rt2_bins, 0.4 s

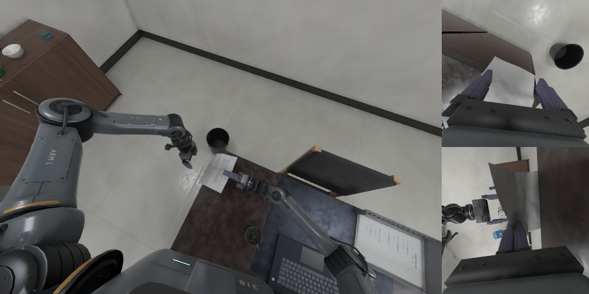R 371 28 870, 18 96 -23, -4 -23 -97, 6. L 403 230 872, -12 -10 -99, 99 6 -12, 94. Base. Head 15 69. Camera 214 14 1657, 35 9 -93, 26 -97 0

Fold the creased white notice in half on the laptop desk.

0 128 126 161 146 123 128 255 127 123 146 113 155 174 1 128 128 128 128 128
